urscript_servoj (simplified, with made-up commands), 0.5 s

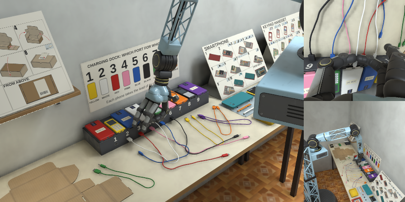R joints 31 71 16 95 5 18 -106, 696 -132 76, 7 28 -96, 22 93 29, 0, tips 0 -5 158, 30 94 176, 0 14 160, -30 95 176. Torso joints 794. Base. Camera 17 808 822, 52 -71 -48, -83 -55 -8
servoj([0.5395, 1.2320, 0.2749, 1.6579, 0.0819, 0.3195, -1.8533])
rq_move(255)
set_thumb([0.000, -0.005, 0.158])
set_index([0.030, 0.094, 0.176])
set_middle([0.000, 0.014, 0.160])
set_ring([-0.030, 0.095, 0.176])
set_torso([0.794])
set_base([0.000, 0.000, 0.0000])

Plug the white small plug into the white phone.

servoj([0.5344, 1.2488, 0.2720, 1.6223, 0.0786, 0.3369, -1.8507])
set_thumb([0.000, 0.007, 0.149])
set_middle([0.000, -0.006, 0.147])
set_base([0.000, 0.000, -0.0002])
